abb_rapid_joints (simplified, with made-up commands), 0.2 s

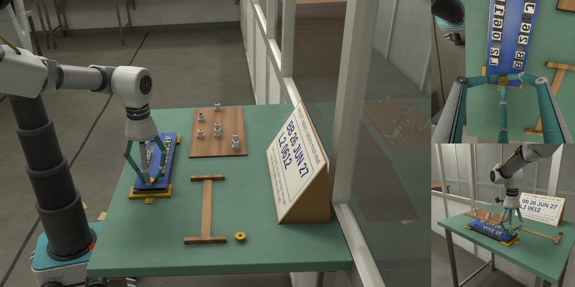R joints 48 80 -85 128 60 -67 88, 360 -380 43, 0 0 -100, 82 -57 0, 20, tips 0 -17 199, 15 8 199, -13 8 198. Torso joints 524. Base. Camera 382 -1311 680, 16 85 -50, 98 -21 -5
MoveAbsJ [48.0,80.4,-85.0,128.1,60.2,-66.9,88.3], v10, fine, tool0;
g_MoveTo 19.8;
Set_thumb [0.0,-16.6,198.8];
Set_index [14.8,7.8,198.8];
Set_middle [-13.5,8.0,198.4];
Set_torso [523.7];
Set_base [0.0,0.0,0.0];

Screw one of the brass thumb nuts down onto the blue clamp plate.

MoveAbsJ [46.0,80.2,-82.5,128.0,60.5,-67.4,119.9], v50, fine, tool0;
g_MoveTo 5.3;
Set_thumb [0.0,-7.8,195.8];
Set_index [2.2,1.4,193.9];
Set_middle [-2.4,2.7,194.5];
